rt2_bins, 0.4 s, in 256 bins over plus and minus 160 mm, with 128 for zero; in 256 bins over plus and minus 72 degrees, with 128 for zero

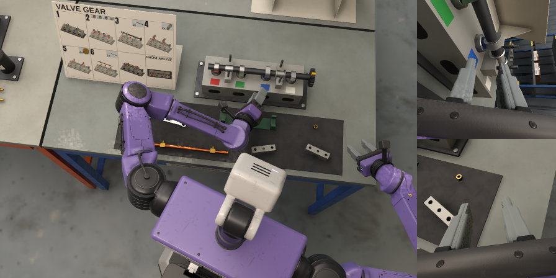R 538 -256 104, 54 54 -65, 73 -68 4, 42. L 554 114 124, 95 -1 -30, 27 -41 87, 32. Base. Camera -54 6 1448, 28 14 -95, 45 -89 0

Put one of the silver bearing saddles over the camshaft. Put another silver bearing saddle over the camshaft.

0 104 172 124 127 132 179 140 90 105 123 167 133 81 161 128 128 128
